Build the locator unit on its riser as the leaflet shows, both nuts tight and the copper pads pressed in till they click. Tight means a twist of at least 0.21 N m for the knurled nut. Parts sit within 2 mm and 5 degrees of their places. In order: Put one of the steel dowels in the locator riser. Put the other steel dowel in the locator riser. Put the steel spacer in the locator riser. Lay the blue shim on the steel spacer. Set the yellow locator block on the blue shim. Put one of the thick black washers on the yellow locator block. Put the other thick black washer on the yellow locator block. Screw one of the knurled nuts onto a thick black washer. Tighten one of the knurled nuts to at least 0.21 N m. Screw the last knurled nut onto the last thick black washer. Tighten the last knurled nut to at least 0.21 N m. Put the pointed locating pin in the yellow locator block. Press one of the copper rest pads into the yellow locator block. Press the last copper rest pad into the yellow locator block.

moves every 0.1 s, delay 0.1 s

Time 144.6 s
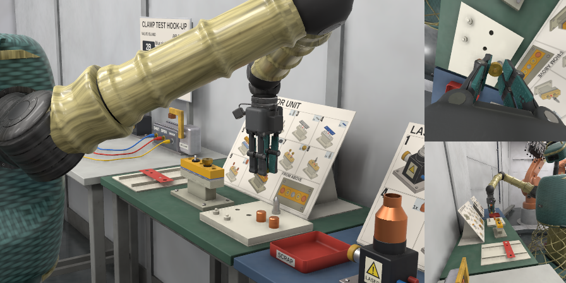C513 R532597618500600500574500567024e542498508

R466490538501489500500
R466492538501489500500
R466494539501489500500
R466496539500489501500
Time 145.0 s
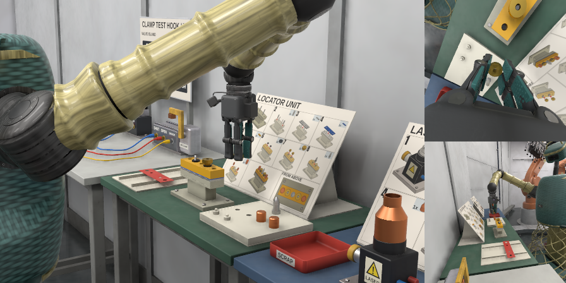C513 R517593635500600500562500579024e539494527

R466498538500490501500
R466500538501490500500
R467502537501489500500
R471504532501490500500
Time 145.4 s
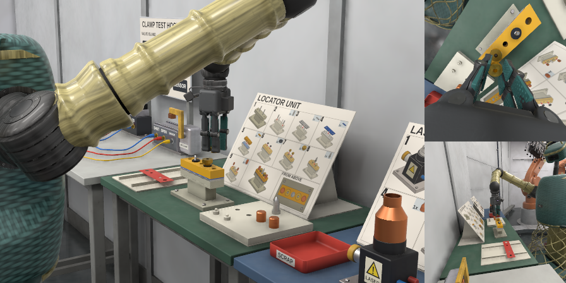C513 R502593652500600500548500588024e535494547

R477507526501493500500
R486507516501496500500
R493507508500498501500
R497504503
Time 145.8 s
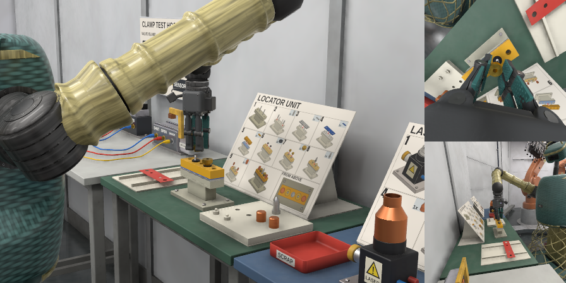C513 R494596662500600500540500592024e532496557

hold
R500499500
hold
hold
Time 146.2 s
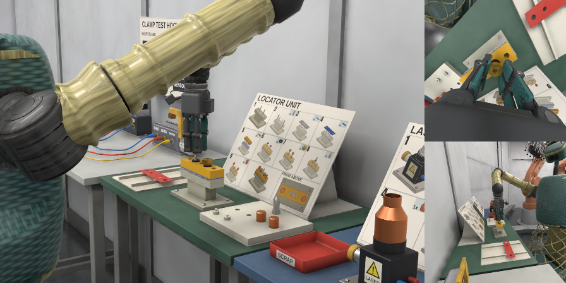C513 R493596663499600500539500592024e532497557

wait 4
R500502500
R500504500500499499500
R500505500
R499505500
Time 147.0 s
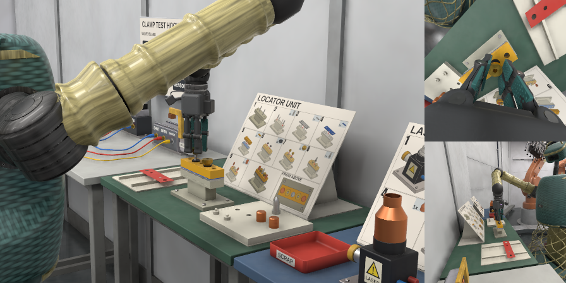C513 R493597663500600500539500592024e532497558

R499505500
R500505500
R500505500
R500504500
